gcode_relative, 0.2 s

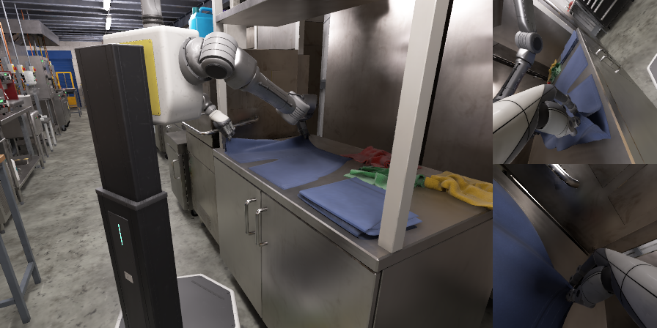R 853 -186 918, 22 -16 -96, 62 78 1, 1, tips 17 39 136, 25 56 136, 7 57 137, -11 51 132. L 521 101 946, 37 -11 -92, 17 98 -5, 0, tips 21 -60 129, 25 -75 135, 6 -45 132, -11 -60 132. Base. Camera -574 -806 1280, 77 55 -32, 58 -82 -2

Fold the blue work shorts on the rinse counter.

T1 G91 G1 X-1.0 Y-2.9 Z8.2 A0.0 B0.6 C0.4 S0.0
T2 G91 G1 X-3.3 Y-6.5 Z13.1 A0.3 B0.4 C-0.5 S0.0
